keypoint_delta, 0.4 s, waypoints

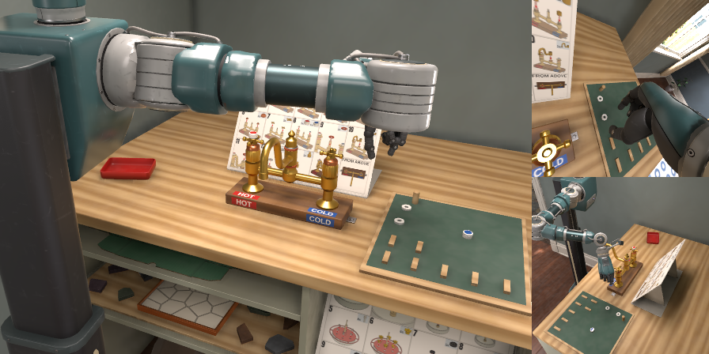R 273 460 1060, 0 100 -1, 93 0 38, 21, tips 15 21 124, 15 72 125, 6 43 74, -10 40 66, -22 39 59. Base. Camera 1512, 1 45 89, 100 -2 0

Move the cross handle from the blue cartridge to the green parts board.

R399482533503500502495501498t500500500i500500500m500500500r500500500l500500500 B500500500
